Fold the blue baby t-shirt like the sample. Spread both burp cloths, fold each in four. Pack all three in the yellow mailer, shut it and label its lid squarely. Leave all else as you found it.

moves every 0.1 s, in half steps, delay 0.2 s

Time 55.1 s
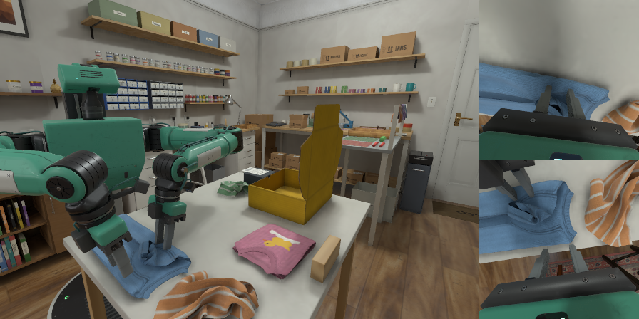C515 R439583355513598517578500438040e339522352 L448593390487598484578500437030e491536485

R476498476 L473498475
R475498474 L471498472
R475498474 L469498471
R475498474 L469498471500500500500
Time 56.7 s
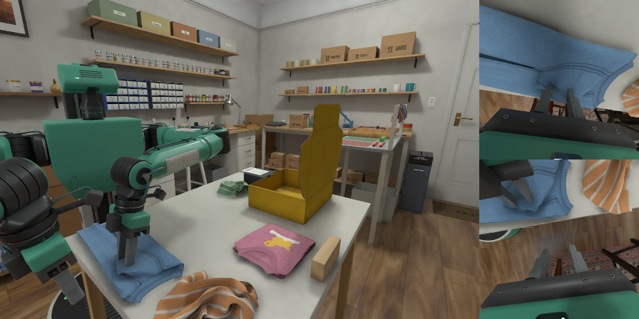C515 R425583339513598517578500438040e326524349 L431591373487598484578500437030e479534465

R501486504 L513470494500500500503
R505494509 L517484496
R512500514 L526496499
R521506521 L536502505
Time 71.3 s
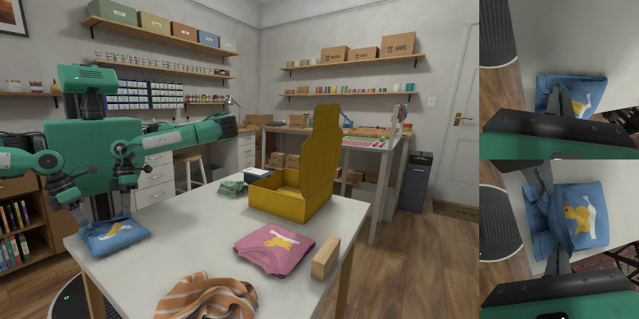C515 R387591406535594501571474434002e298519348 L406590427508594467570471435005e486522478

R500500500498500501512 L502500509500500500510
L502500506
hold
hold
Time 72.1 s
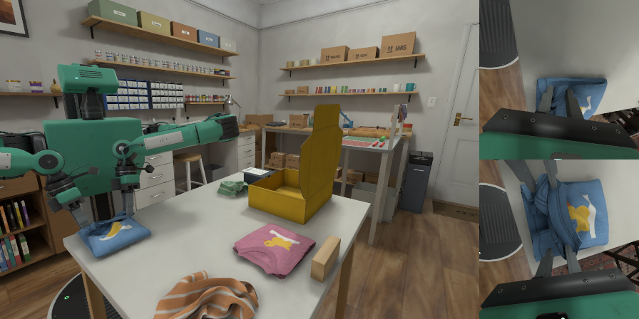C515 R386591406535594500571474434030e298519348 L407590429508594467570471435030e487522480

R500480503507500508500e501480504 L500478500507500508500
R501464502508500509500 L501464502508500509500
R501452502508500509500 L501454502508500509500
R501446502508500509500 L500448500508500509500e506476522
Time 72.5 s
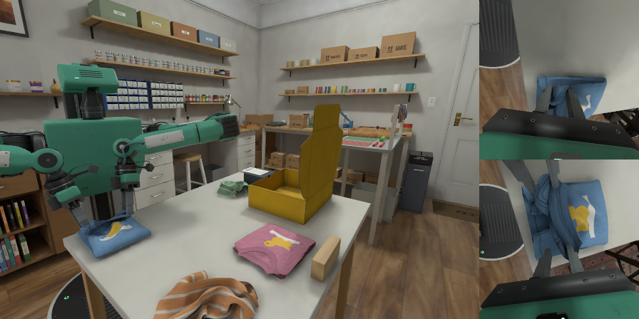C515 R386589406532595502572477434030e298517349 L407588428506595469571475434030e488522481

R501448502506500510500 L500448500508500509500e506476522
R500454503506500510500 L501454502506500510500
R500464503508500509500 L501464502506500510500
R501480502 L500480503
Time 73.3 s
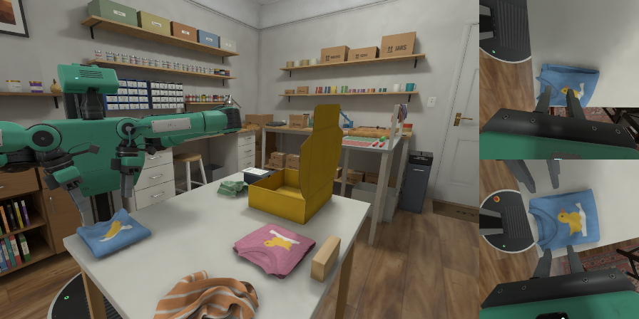C515 R387574406522597511573491433030e297510351 L407573428495597478573489432030e490516488

hold
hold
hold
R500500503
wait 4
B503503501
B511511504
B523522507
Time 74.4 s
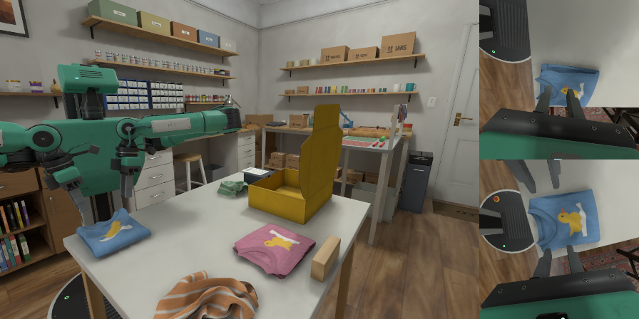C515 R387574406522597511573491433030e298510351 L407573428495597478573489432030e490516488

B533532510
B537537512
B537537513
B532533511
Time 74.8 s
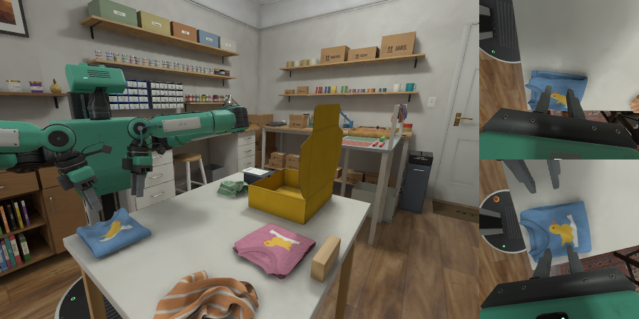C515 R400574406522597511574491434030e313510349 L420573428496597478574488434030e502516490

B523523508
B512512504
hold
hold
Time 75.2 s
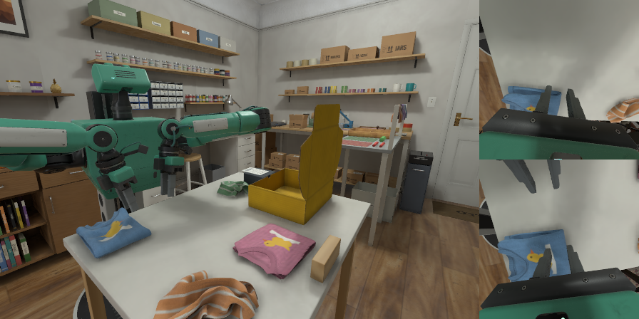C515 R422574406521597512577492436030e336510347 L441573430496597478576489436030e521516493

hold
hold
hold
hold
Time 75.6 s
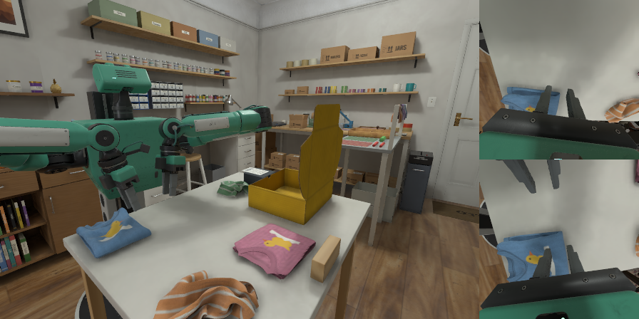C515 R423574407521597512577491436030e337510347 L442573430496597478576488436030e522516494

hold
R507498486497488500500 L507498486501498502503
R518500469494474502500 L516500470
R526502454495468504500 L524500458503496503500
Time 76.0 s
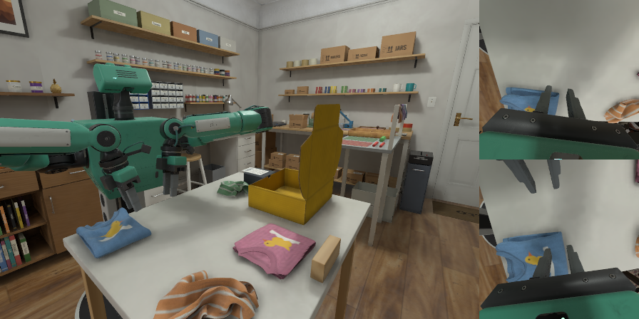C515 R424574407521597512577491436030e338510347 L443573430496597478576489436030e522516494

R529500448494468502500 L527500452503496503500
R530500443494470502500 L531498447501496504500
R533500440494470502500e517506498 L532498443500496503504
R536500434493468504500 L536500437500496503500
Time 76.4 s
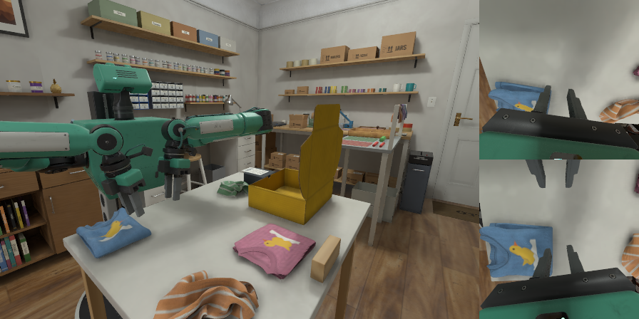C515 R429575397517598513588491454030e339513346 L448573422494598480578492438033e522518492

R539498429491468502500 L536500434501496502500e492510475
R541500425493470501500 L539498432503496503500e488508471
R541500425493470501500 L537498433503496503503e488508471
R542500424493468501500 L537500433e487512469
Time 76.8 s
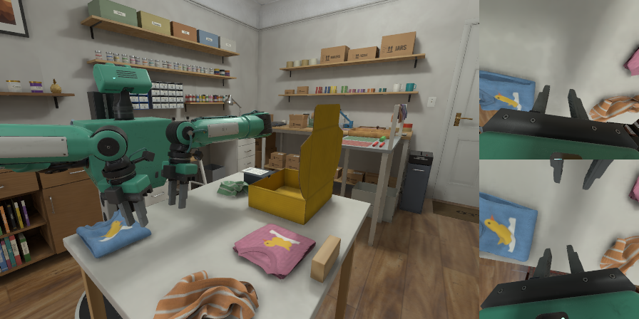C515 R436575383512599512597491476030e343515346 L455573408493598481580494440037e521521488

R542500424493468504500 L537500433500498503500e484510466
R542500424493470504500 L537498436500496503500
R542500426493470501500 L535498440500496503504
R541500428493468501500 L531498444501496502500
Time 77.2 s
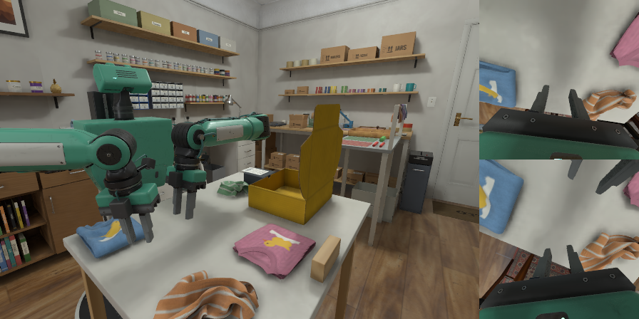C515 R445576366508599510600492499030e350517345 L463573393491598483581498442040e518523482

R540500431491468502500 L528498449501496502500
R538502437491470502500 L523498456500496503500
R538502443493470501500e550506509 L523498462500496503500
R535502449493470501500e552502511 L518500469
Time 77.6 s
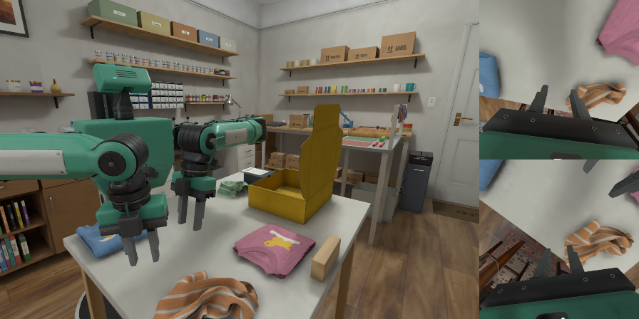C515 R454576350504600507597494522030e359519346 L470573381489598484583500444044e514525475

R532502454491470502500 L515504474500500500503
R529502464491468502500 L513508475
R528504471494470502500 L514512477
R524508476496482501500 L513516478e487508482
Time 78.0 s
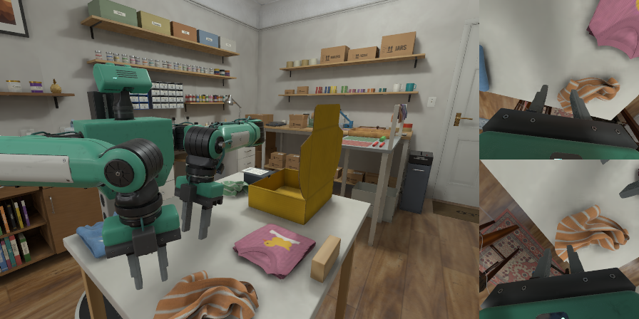C515 R461577340502600504591497541030e368519348 L474574374488598484584502445044e511526470

R523514480 L511518480
R520522483 L508516482
R518528487 L507516486499498498503
R516532488 L506512489
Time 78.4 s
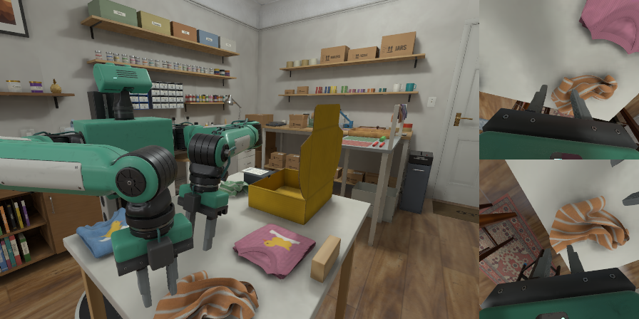C515 R467579333500600501583500556030e375521350 L477577369488598485584502445047e509528466

R515532490 L506508492500500500500
R512526492 L503504495
R508518493
R503508497
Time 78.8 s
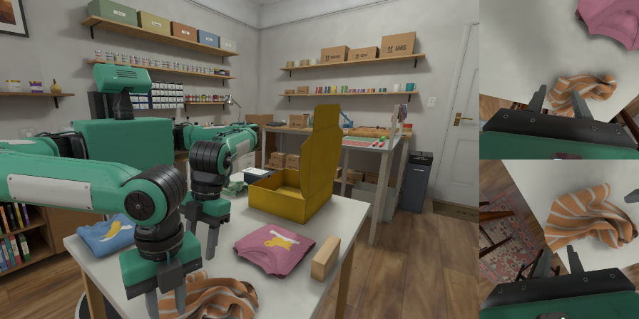C515 R471587330500600501583500556030e380526351 L478580365488598485584502446050e507530464

L498498504
hold
R500498503
hold
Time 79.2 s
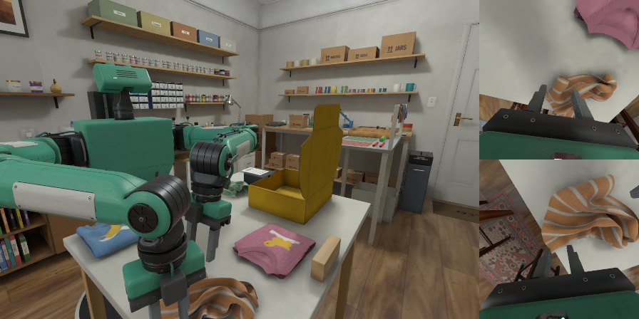C515 R472590328500600501583500556030e381527351 L479581365488598485584502445050e507530464

hold
hold
R501496504
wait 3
R498504504 L497506497
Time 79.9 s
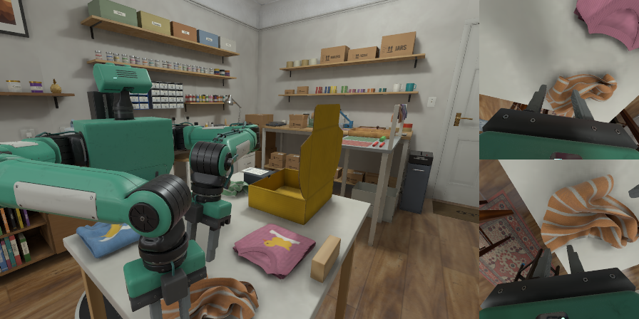C515 R472589328500600500583500556030e382527351 L479581365488598485584502445050e507530464

R498510504 L498514491500500500497
R498516504 L497520487
R498518504500500500503 L497522487
R498518504 L496524490
R498516504 L498524494
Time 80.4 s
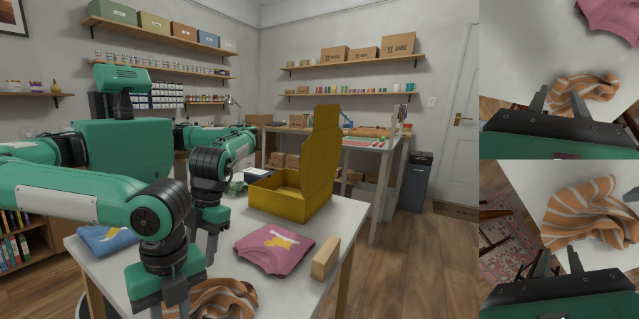C515 R472592329500600500583500556030e382528351 L478584363488598485584502445047e505532462

R500514503 L497524497
R500514503 L498524501
R500510503 L500522503
R500510503 L500522503e497512497
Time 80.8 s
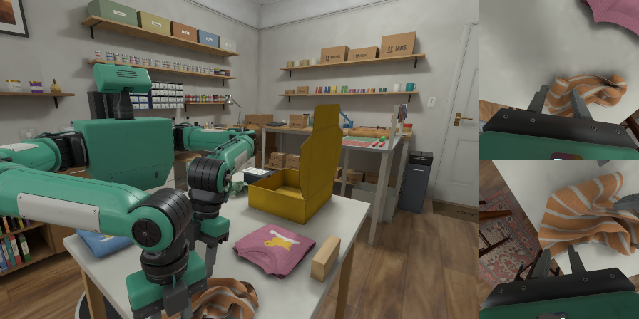C515 R472596329500600501583500556033e382530351 L477589361488598485584502445047e504535460

R498506501 L498518501e497508500
R498506501 L498514501
hold
R500500503 L500502503
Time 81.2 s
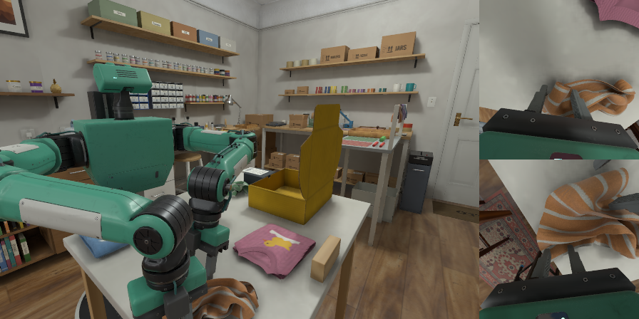C515 R472598329500600501583500556033e382531351 L477594361488598485584502445047e504537460

hold
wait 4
L501496504
hold
hold
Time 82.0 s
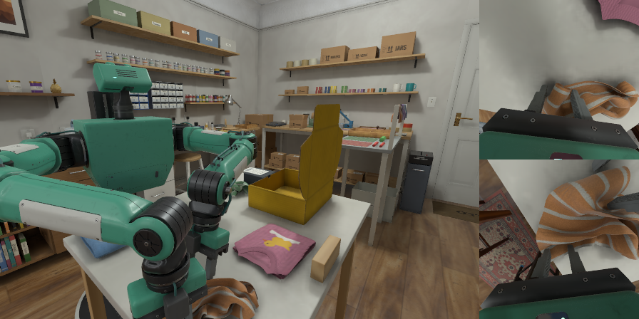C515 R472599329500600501583500556033e382531351 L477595361488598485584502445047e504538460

hold
R500500503
hold
R500502503
hold
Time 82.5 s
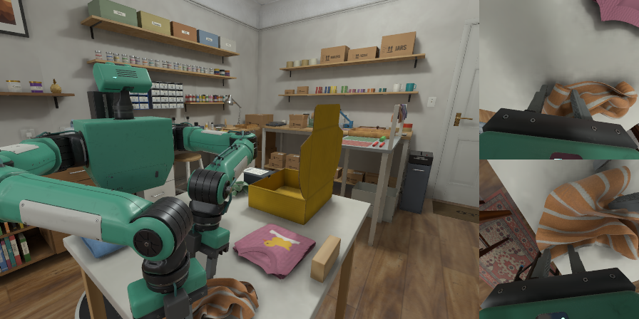C515 R472599329500600501583500556033e382531351 L478595361488598485584502445047e504538460

hold
R498498501500500500497
R498498501500500500509
hold
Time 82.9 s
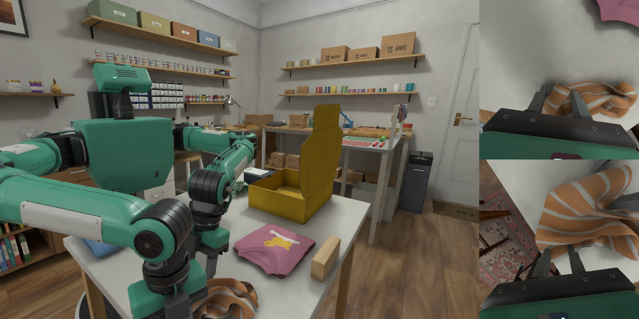C515 R472599329500600501583500556033e382532351 L478595361488598485584502445047e504538460

hold
hold
R500500503
hold
R498500504
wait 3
R500502503
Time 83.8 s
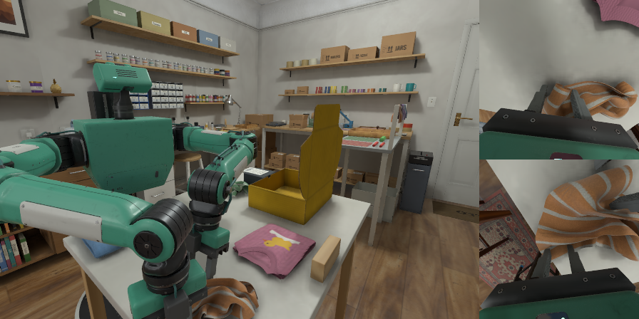C515 R472600329500600501583500556032e382532351 L478595361488598485584502445047e504538460

R500504503
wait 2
R500504503500500500493 L498500501498500501491
R501504504500500500490 L498498501498500501483
R504504505500500500493 L501498502
R504504505500500500490 L501498502499500498492
R502504506
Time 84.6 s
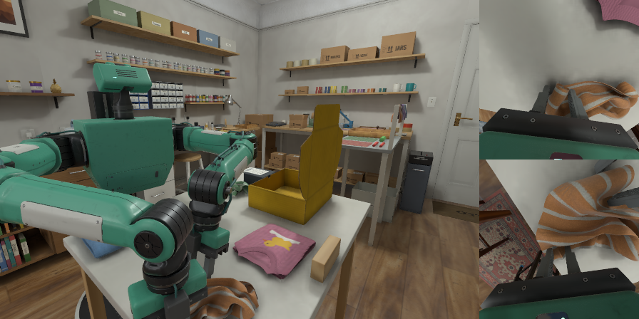C515 R472600329500600500583500556022e382532351 L477595361487598484584502445030e504538461

R502504506500500500495 L500498503500500500492
R504504507
R502504506500500500495 L500498503500500500495
R502504506
